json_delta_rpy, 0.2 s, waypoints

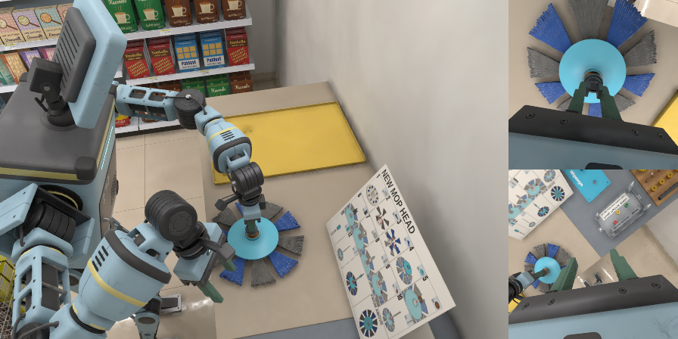R 437 -424 356, 32 -14 -94, -39 -92 0, 60. L 504 -104 100, -1 1 -100, -7 100 1, 26. Base. Camera 507 -802 1073, 2 69 -73, 100 -8 -5

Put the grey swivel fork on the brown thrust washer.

{"right": {"position": {"x": 0.0, "y": 0.9, "z": 0.4}}, "left": {"position": {"x": 0.5, "y": 1.6, "z": -0.1}, "rotation": {"roll": -0.2, "pitch": 0.0, "yaw": 0.1}, "grip": 0.17}, "base": {"forward": 0.1, "left": 0.2, "turn_left": 0.0}}
